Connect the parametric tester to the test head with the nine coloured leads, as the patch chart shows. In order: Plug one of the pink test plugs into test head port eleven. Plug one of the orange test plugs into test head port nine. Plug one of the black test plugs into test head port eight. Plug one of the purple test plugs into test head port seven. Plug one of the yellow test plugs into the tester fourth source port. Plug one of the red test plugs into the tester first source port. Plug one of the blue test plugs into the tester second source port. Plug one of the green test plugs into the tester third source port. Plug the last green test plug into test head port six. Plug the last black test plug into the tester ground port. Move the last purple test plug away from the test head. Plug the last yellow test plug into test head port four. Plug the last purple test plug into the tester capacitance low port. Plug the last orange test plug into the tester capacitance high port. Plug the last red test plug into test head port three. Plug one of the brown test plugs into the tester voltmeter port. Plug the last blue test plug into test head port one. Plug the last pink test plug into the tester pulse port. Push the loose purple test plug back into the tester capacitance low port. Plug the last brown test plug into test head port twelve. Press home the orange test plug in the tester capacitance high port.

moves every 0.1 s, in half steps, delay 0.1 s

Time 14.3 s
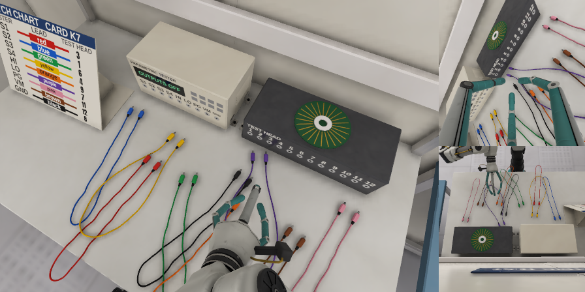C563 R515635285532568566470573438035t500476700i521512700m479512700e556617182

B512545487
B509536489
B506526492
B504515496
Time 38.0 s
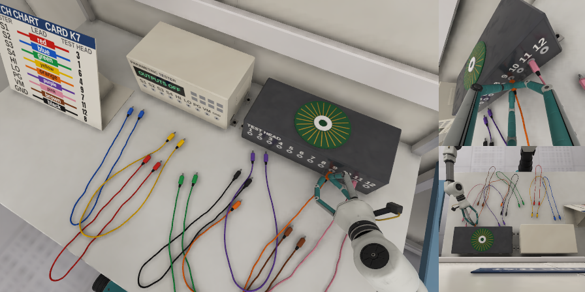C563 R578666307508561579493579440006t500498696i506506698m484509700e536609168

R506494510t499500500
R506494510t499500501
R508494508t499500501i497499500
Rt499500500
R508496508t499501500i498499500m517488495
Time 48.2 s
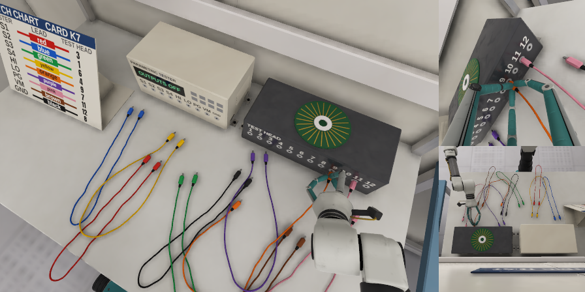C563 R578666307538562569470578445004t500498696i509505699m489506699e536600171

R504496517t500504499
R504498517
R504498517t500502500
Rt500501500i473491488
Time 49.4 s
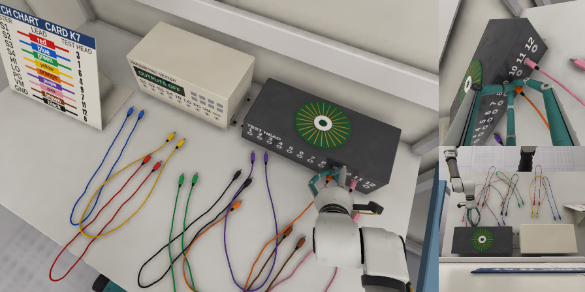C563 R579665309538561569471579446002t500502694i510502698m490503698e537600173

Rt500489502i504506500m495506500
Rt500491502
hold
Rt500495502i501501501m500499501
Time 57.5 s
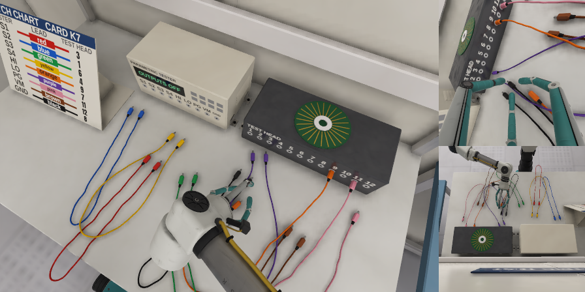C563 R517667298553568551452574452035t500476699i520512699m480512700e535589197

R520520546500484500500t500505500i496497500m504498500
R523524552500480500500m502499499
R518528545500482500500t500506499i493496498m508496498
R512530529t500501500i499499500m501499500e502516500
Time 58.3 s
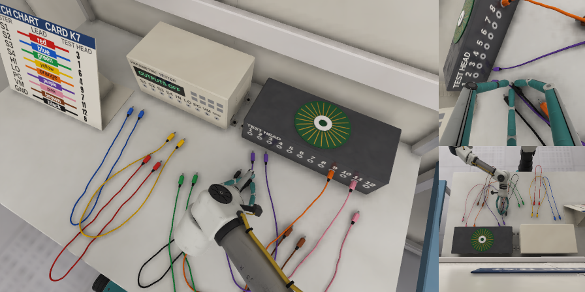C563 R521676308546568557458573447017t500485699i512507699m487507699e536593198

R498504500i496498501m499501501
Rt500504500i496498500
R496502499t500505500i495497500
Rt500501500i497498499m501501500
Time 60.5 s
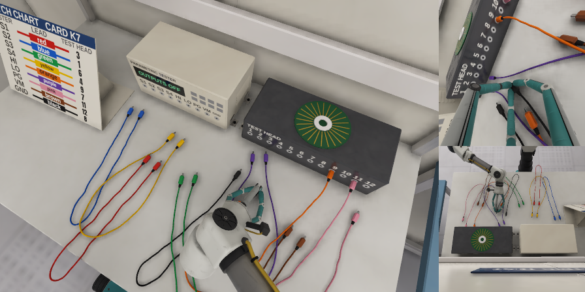C563 R527676300550563560460578452007t500494698i510504700m488504699e537596187

R496502499
hold
hold
R498498500
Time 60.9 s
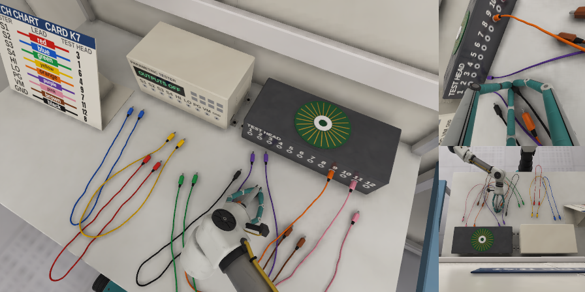C563 R527677300550563560460578452007t500494698i510504700m488504699e537597188

hold
hold
hold
R500498500
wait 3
R496496499t500503499i491496497m508498498
Rt500501500i497499499m503499499
R496494499t500499500i501500500m499500500
R494492499
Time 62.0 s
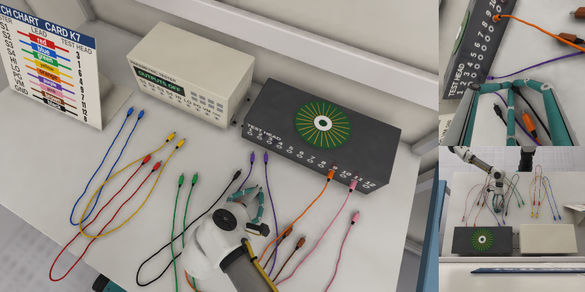C563 R527677300550563560460578452007t500493698i510504700m488504699e537597188

R494484499t500499500i501500500m500501500
R495472497i499500500m501500500
R493448494t500497500i502502500m498502500e499482477
R491426486t500489501i508506500m492506500e498478465
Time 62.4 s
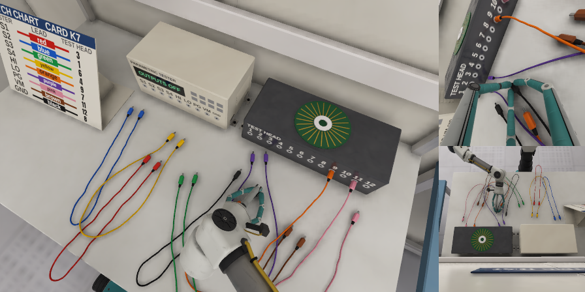C563 R527675299550563560460578452010t500492698i511504700m487505699e537597187

R486408464498498502500t500486501i510507499m490508500e494478437
R485408441495498503500t500489501m493506500
R485446431492496506500t500494501i503503500m499502501
R488496436490494508500m502500500
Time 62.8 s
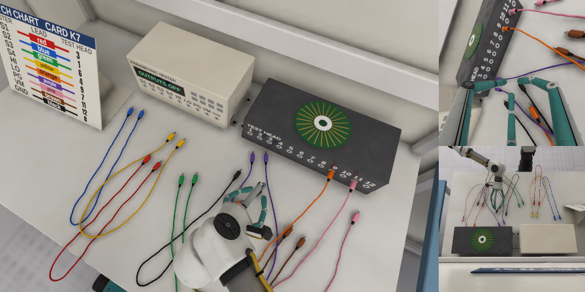C563 R526663295549564559459577451034t500479699i520511699m478512699e536593179

R493532468
R497542497
R497532512
hold
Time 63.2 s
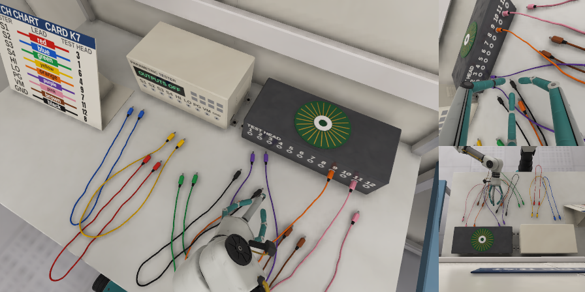C563 R524665288545568558458573447035t500476700i521512700m479512699e536596171

hold
hold
hold
R497502512500508500500t500505500i495497500m504498500
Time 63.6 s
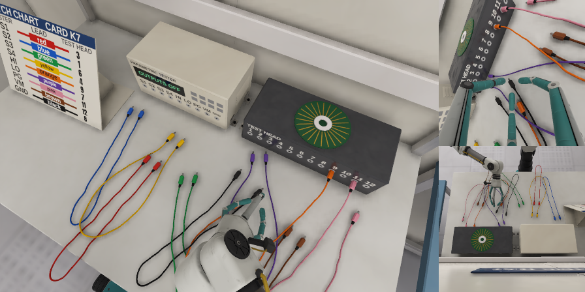C563 R525667289545568558458573446035t500476700i521512700m479512699e536596173

R499508522500518500500
R500514537500528500500m504498500e504474599
R500522545500534500500t500504499i495497498m504497499
R498526543500530500500t500500499i500500499m501499500
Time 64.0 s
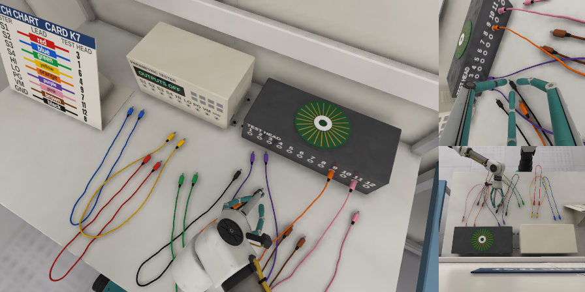C563 R525669292549568554454573450025t500481700i516509700m483510699e537594181

R497530532500524500500t500499500i501501500
R498534518
R498532508
R498524502
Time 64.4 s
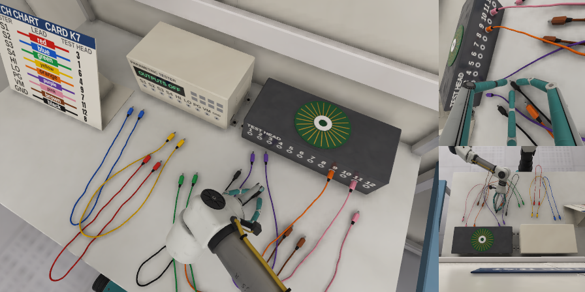C563 R526674297556568546447573457024t500481699i516509699m484509699e536592197

Rt500503500i498499500m502499500
R496504499t500505500i496498500m504498500
R498502500t500505500i496498500
R498502500t500505500i496498500m504498500
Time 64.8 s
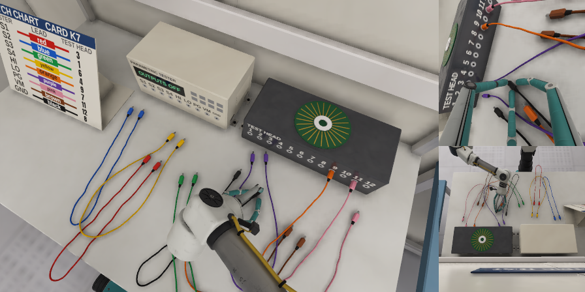C563 R526677297557568546447573457020t500484699i515508699m486508699e536594199

Rt500505500i496498500m504498500
Rt500505500i500501500m499501500
R498500500t500502499i496499499m503499499
Rt500505498i491496497m509496497
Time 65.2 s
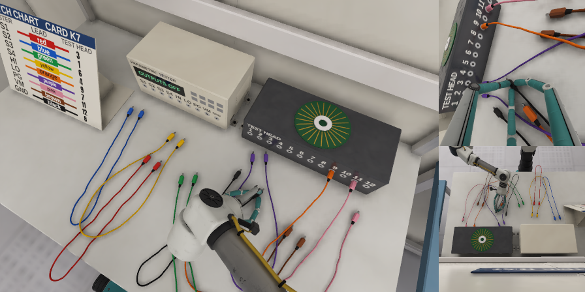C563 R526677297557568546447573457012t500490700i512506699m488506699e536594199

Rt500505497i489495496m511495496
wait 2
Ri491497497
Rm510497497
R495488497
R490470491e496484491
R486438489i490497497
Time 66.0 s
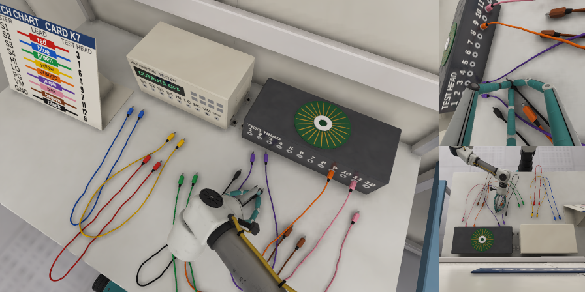C563 R526677297557568546447573457008t500492698i511504699m489505699e536594199

R488404491t500502500
R507386489500496498500
R536384488500488498500m511497496
R574408482503476497500
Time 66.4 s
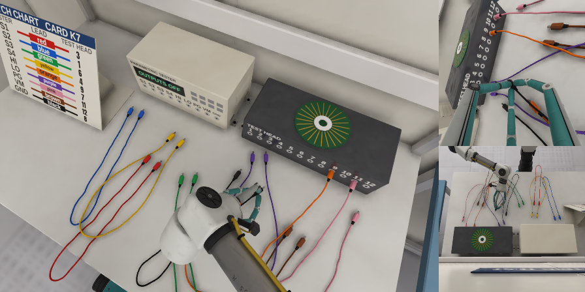C563 R525665296557568546447573457008t500492698i511504699m489505699e535589195

R610442478505464495500i489497496
R632474477508456494500
R645494476508452494500i489498496
R637516482510454492500
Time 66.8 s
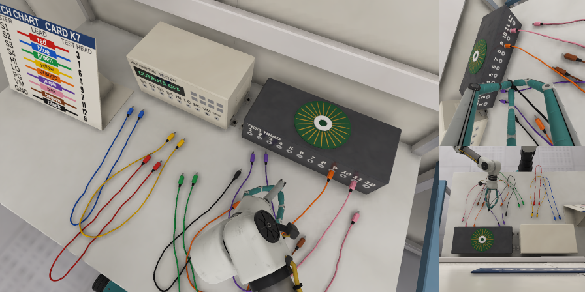C563 R539654294549567556456575450008t500492698i511505699m489505699e536595171

R619544492508462492500m511498496
R588562502508474494500
R553566510
R524552510
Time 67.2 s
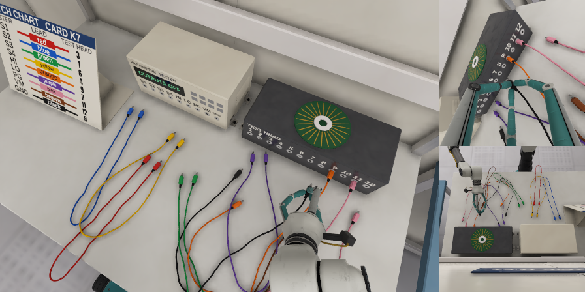C563 R559659293537563568470578445008t500493698i511505699m489505699e533604155

R507530506
R499512504t500501500
Ri489497496m512497496
hold
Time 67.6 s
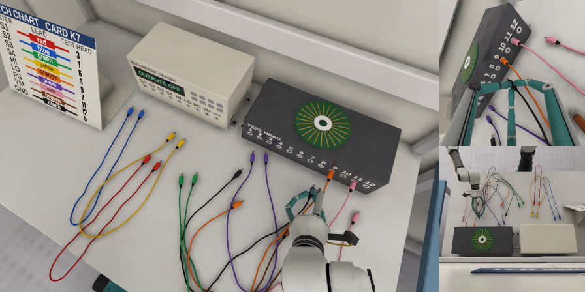C563 R562666294536562570472579445008t500493698i511505699m489505699e533605156

hold
R503496513502500498500t500503499i486496495m514497495e505490513
R512496529t500505498i484495494m516495494
R522494548503502497500i483495494m517495494
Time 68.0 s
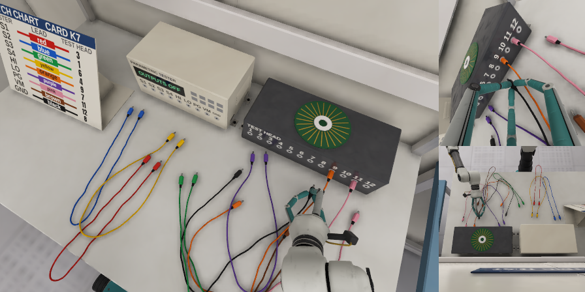C563 R562667295536562570472579445008t500493698i511505699m490505699e533605156

R527496560503502497500
R526496555
R522496546
R515496534i483495493m517495493e508486537
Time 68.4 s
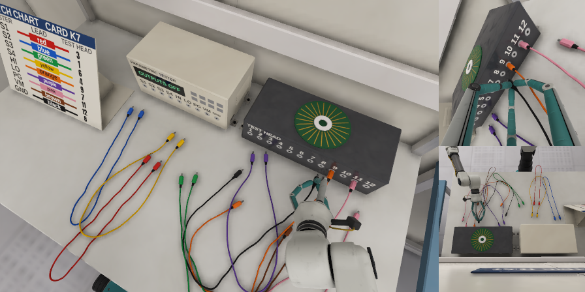C563 R567666304537560571473580446007t500494697i510505699m490505699e535602165

R511496525e505486532
R506498518m518495493
R505498513t500503499m517496494
R504498511
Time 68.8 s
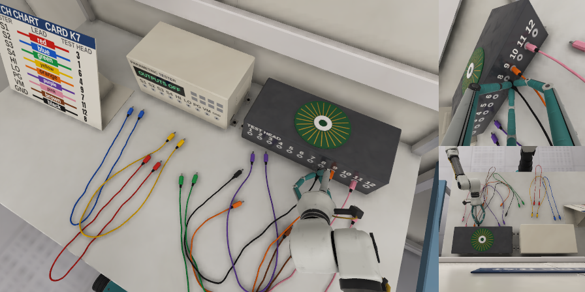C563 R570666309537560571473580447007t500494698i510505698m490505698e536599171

R501498513t500507497i485493494m515492494
R502498511
hold
hold
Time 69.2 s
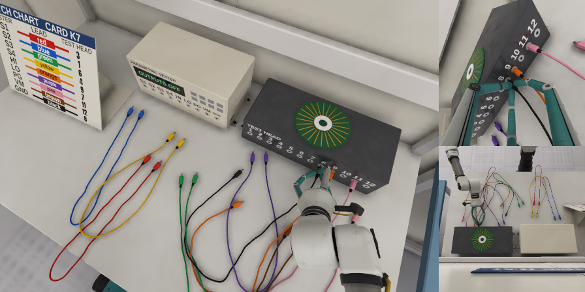C563 R570667310537560571473580447006t500495696i510505698m490505698e536599173

hold
R501496506t500507498i482491493m518491493
R502496509t500511496i478488490m523488490
R504496511t500511496i477487490
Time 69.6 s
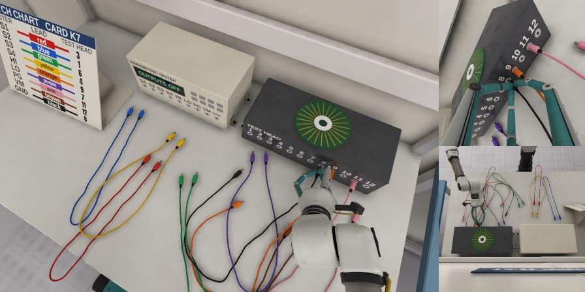C563 R570666310538560571473580447004t500497696i510505698m490504698e536599173

R503496513
R503496513m523488490
R503496513
R505498515
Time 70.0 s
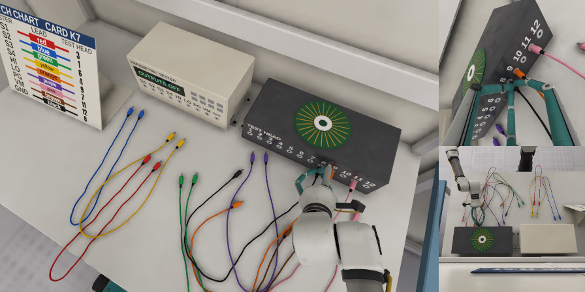C563 R571666311538560571473580447002t500500695i510504698m490504698e537598174

R505498515
hold
hold
hold
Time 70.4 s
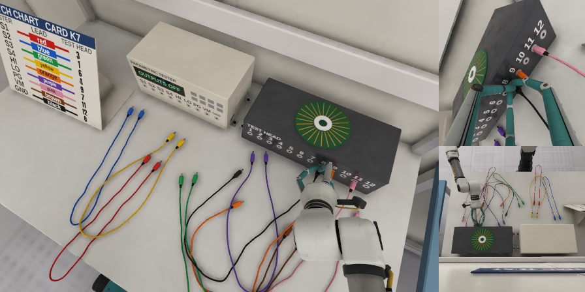C563 R572666313538560571473580447002t500504693i509499698m491499698e537598176

R493502494t500503499m522493491
R489502487t500497501i485497494m515497494
R486502480t500487504i497504499m503504499
R486500478t500480506i505509502m495509502
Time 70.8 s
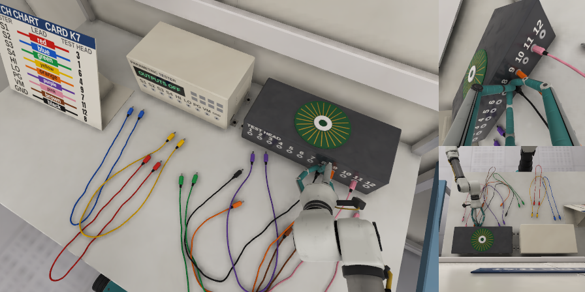C563 R571666313538560571473580447001t500502694i509498697m491498698e537598175

R487498485t500481506i507510502m493510502
Ri505509502m495508502
Rm497504501
R497498497
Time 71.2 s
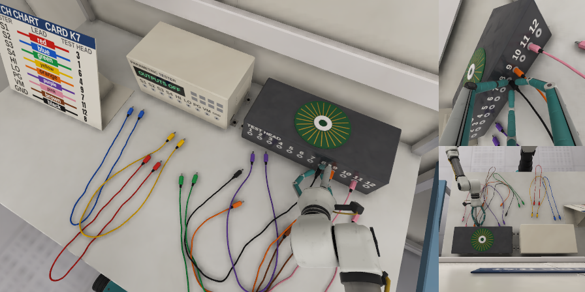C563 R570666311538560571473580447020t500483699i515507699m485508699e536599173

Ri501503501m500501500
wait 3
Ri501503500
hold
R497496497
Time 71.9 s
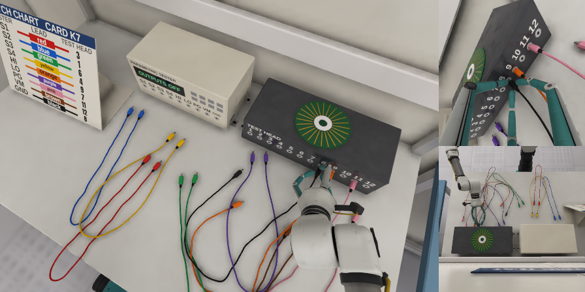C563 R570666310538560571473580447022t500483700i515509699m485509700e536599173

Ri502502500
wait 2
R495500497504502499500
R493504494507502497500i502501501
R492506492509502496500
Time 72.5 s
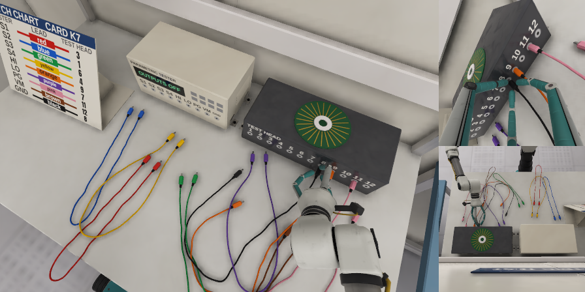C563 R570666310538559571473580447022t500483700i515509699m485509700e536599172

R492506490509502496500
R492506490509502496500
R492506490509502496500
R492506490509502496500i501503501
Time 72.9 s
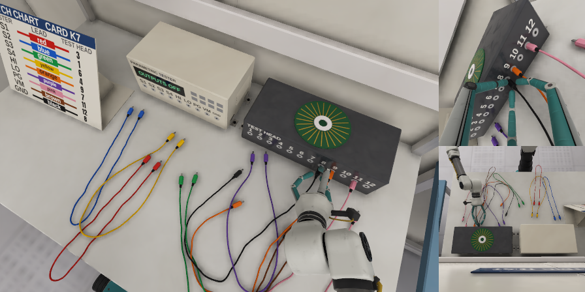C563 R570667309540555573474583452022t500483700i516508700m485509700e536601170

R494506492509502496500
hold
R497500497t500503500i497500500m503498500
R495500497t500505500i495498500m504497500
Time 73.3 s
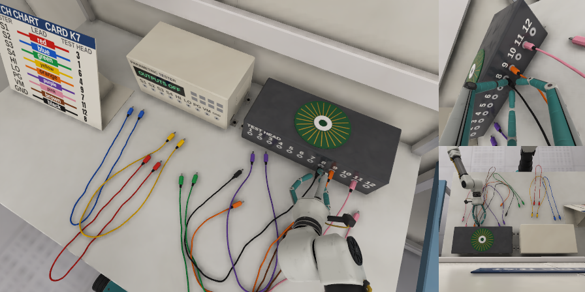C563 R569668308542551576475586456022t500483700i516508700m485509700e536603168

R495500497t500505500i495498500m504497500
R495500497t500505500i495498500m505497500
Rt500505500i495498500m505497500
R496500499t500500499i495498500m505497500
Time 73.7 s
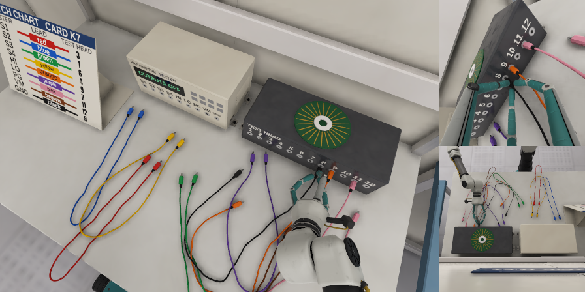C563 R569668307542550576475586456011t500488700i510505700m490506700e536603167

Rt500499500i495497500m501500500
Rt500505499i495498498m505497498
Rt500509498i492496496m509495496
Rt500507498i494498497m507496497
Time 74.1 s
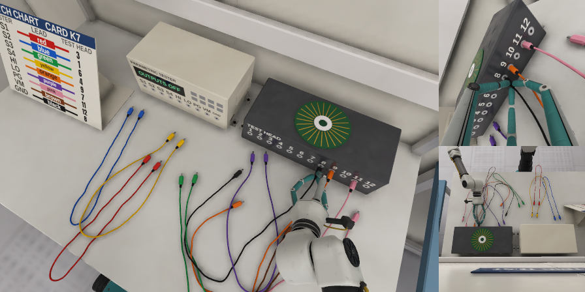C563 R569669307542550576475586456007t500489700i507503700m491505700e536603167

hold
hold
R498494500t500504499i494498498m507497498
R498488500
R500484500
